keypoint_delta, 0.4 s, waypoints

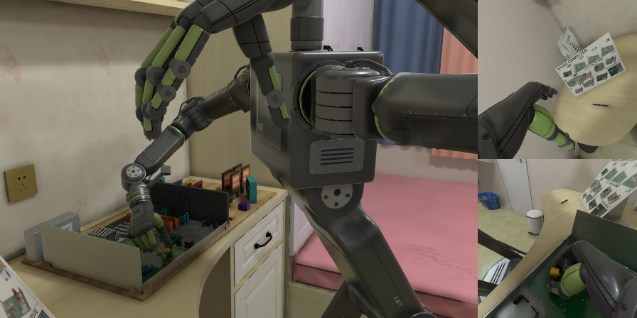R -193 492 984, 52 85 -6, -12 0 -99, 21, tips 15 22 124, 15 72 125, 7 43 74, -10 41 66, -21 40 59. L -19 57 373, -1 100 2, 97 0 24, 96, tips 15 12 123, 21 -106 124, 4 -106 125, -13 -107 122, -28 -104 102. Base. Camera 531, 0 25 97, 100 1 0

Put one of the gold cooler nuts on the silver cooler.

R556483494396534507397534516t500500500i501500500m500500500r500500499l500500500 L501500500500499501500499501 B500500500
